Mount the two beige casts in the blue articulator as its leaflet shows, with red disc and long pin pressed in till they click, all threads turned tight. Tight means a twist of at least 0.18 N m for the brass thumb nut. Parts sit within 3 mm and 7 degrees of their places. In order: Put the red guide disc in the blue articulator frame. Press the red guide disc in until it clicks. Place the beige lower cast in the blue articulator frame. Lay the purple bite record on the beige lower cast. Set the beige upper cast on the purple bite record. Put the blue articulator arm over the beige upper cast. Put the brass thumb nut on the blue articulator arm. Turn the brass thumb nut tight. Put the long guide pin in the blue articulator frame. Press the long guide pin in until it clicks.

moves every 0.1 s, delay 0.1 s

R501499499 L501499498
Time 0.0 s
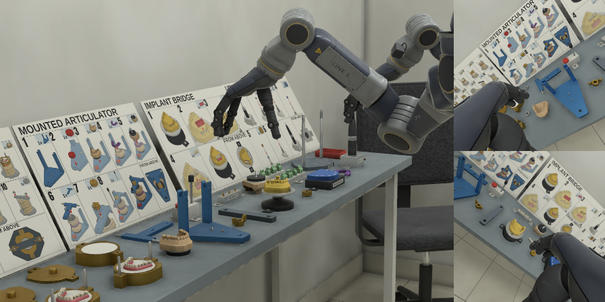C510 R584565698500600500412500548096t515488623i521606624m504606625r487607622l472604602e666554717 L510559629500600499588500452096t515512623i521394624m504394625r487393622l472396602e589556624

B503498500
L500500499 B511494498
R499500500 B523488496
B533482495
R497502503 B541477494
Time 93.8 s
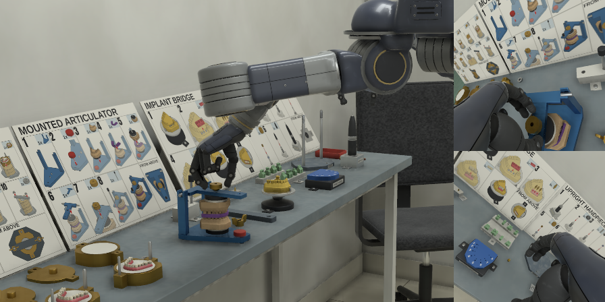C510 R590565785500600500411500545068t515505624i523588625m506588625r490541566l479540559e672555746 L491592660500600501600500509035t514478624i524428625m506428625r490460566l478461560e499533586

L501500499499495500500
L501500499
hold
hold
Li500499501m500501500
Lt501492501i500507501m500505500
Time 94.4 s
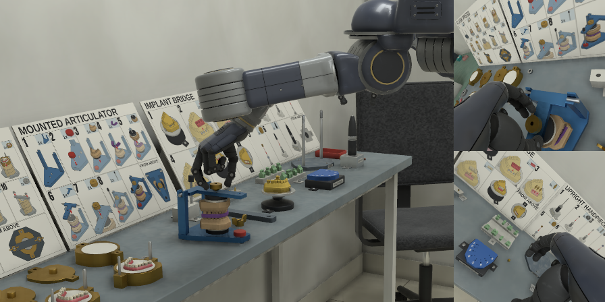C510 R590565785500600500411500545068t515505624i523588625m506588625r490541566l479540559e672555746 L491592659500600500597500523035t514478624i524428625m506428625r490460566l478461560e498535590

Lt501490501i500510501m500505500
Lt500494501i500506500m500505500
Lt500495500i500505500m500505500
Lt500498499i500504499m500501500
Lt501489497i499508498m500504498r500500499l500500499
Lt501484495i499510497m500506497r500500497l501500497
Lt501485496m500505498
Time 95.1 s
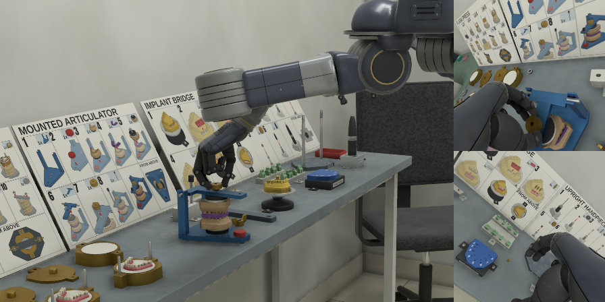C510 R590565785500600500411500545068t515505624i523588625m506588625r490541566l479540559e672555746 L491592659500600500597500523021t515471625i524436626m506435625r490460565l478461559e498535590

L501501499t501485495m500505498r500500497l501499497
L501503499r500500497l501499497e500499501
L501503499500503500500e500496498
L500503499500508500500t502483495i498511497m499507498r500500497l500500498
L500502498500517500500t502480494i497512496m499508497r500499497l500500498
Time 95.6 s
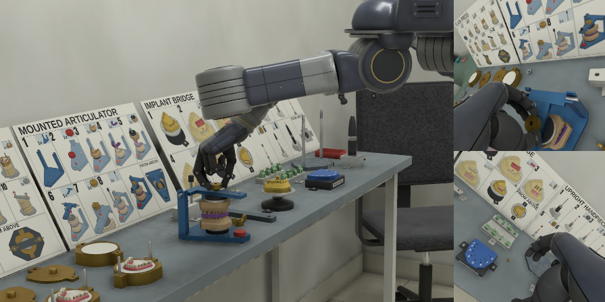C510 R590565785500600500411500545068t515505624i523588625m506588625r490541566l479540559e672555746 L491593659499600500598501520020t515470624i525436626m506435625r490460561l479460555e498534590

L500502498500527500500t503478493i497513496m500509497l500500498
L500502498500538500500r500499497l500499498e513483461
L501502498500547499500
L501502497500550499500t502478493r500499498l500499499e523477453
L501503497500548500500e521471466
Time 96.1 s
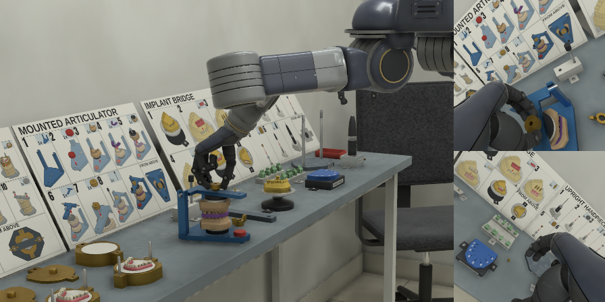C510 R590565785500600500411500545068t515505624i523588625m506588625r490541566l479540559e672555746 L491593659500600499590499456019t516470624i524436626m506435624r490459557l479459552e503527573

L501503498501543500500
L501502498501534500500e509464494
L500502498501527500500e504471502
L500502498500524500500
L500502498500523500500e501506497
